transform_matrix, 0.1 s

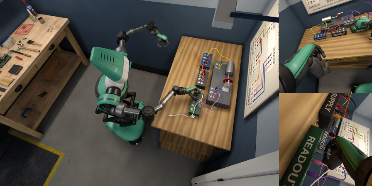R 751 -8 82, 80 -50 -33, 54 84 5, 0, tips 16 39 107, 20 54 109, 7 45 63, -11 43 56, -22 42 51. L 419 397 229, 1 -34 -94, -100 -8 2, 9, tips 18 -30 107, 18 -64 108, 6 -44 75, -10 -40 66, -21 -39 59. Base. Camera 479 -707 1347, -16 48 -86, 99 13 -11
right matrix: -0.250 0.544 0.801 0.751 0.215 0.837 -0.502 -0.008 -0.944 0.047 -0.327 0.082; gripper: 0.000; thumb: 0.016 0.039 0.107; index: 0.020 0.054 0.109; middle: 0.007 0.045 0.063; ring: -0.011 0.043 0.056; little: -0.022 0.042 0.051
left matrix: 0.086 -0.996 0.006 0.419 -0.938 -0.083 -0.337 0.397 0.337 0.024 -0.941 0.229; gripper: 0.009; thumb: 0.018 -0.030 0.107; index: 0.018 -0.064 0.108; middle: 0.006 -0.044 0.075; ring: -0.010 -0.040 0.066; little: -0.021 -0.039 0.059
base: 0.000 0.000 0.000

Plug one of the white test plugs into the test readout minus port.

right matrix: -0.311 0.547 0.777 0.751 0.236 0.836 -0.495 -0.008 -0.921 0.029 -0.389 0.059; thumb: 0.019 0.050 0.100; index: 0.021 0.042 0.101; ring: -0.010 0.043 0.056; little: -0.022 0.042 0.052
left matrix: 0.087 -0.996 0.003 0.422 -0.938 -0.083 -0.338 0.397 0.336 0.027 -0.941 0.228; thumb: 0.018 -0.029 0.107
